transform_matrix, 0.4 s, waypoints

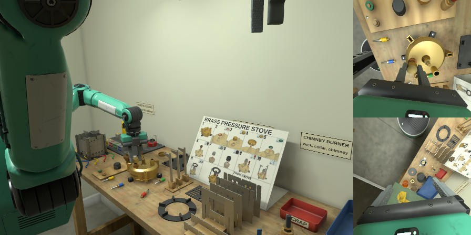R 402 -533 602, 0 0 -100, 65 76 0, 110. L 473 189 103, 0 0 -100, 98 -20 -1, 28. Base. Camera 36 -802 548, 55 80 -23, 82 -57 -4
right matrix: -0.761 0.648 0.001 0.402 0.648 0.761 -0.002 -0.533 -0.002 0.000 -1.000 0.602; gripper: 0.110
left matrix: 0.203 0.979 -0.005 0.473 0.979 -0.203 0.005 0.189 0.004 -0.006 -1.000 0.103; gripper: 0.028
base: 0.000 0.000 0.000

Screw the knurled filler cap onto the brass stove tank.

right matrix: -0.762 0.648 0.001 0.402 0.648 0.762 -0.001 -0.532 -0.002 0.000 -1.000 0.602
left matrix: 0.203 0.979 0.005 0.474 0.979 -0.203 0.010 0.194 0.010 0.003 -1.000 0.097; gripper: 0.019
